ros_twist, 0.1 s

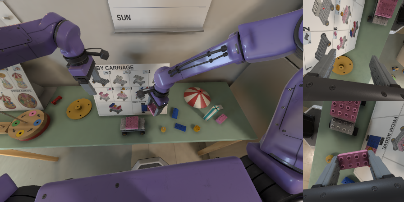R 400 -53 124, -4 21 -98, 93 37 4, 63. L 471 197 260, -1 0 -100, -100 7 1, 76. Base. Camera 120 -8 618, 55 -7 -83, -12 -99 0

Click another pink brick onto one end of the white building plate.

right_twist: {linear: {x: -0.057, y: 0.233, z: 0.013}, angular: {x: 0.02, y: 0.12, z: -0.63}}
right_gripper: {position: 0.052}
left_twist: {linear: {x: 0.031, y: 0.039, z: 0.033}, angular: {x: 0.00, y: 0.00, z: 0.00}}
left_gripper: {position: 0.076}
cmd_vel: {linear: {x: 0.000, y: 0.000}, angular: {z: 0.00}}
